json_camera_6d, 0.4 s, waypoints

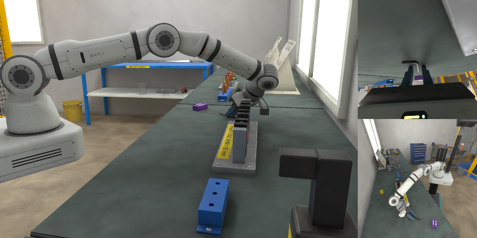R 203 -21 1197, -41 53 74, -80 18 -57, 22. Base. Camera 323, -2 -96 -27
{"arm": {"position": [0.203, -0.021, 1.197], "rotation": [0.438, 0.828, -0.350, -0.801, 0.182, -0.571], "gripper": 0.022}, "base": [0.000, 0.000, 0.000]}

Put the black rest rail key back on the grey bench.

{"arm": {"position": [0.201, -0.037, 1.192], "rotation": [0.442, 0.822, -0.360, -0.801, 0.180, -0.571], "gripper": 0.062}, "base": [0.000, 0.000, 0.000]}
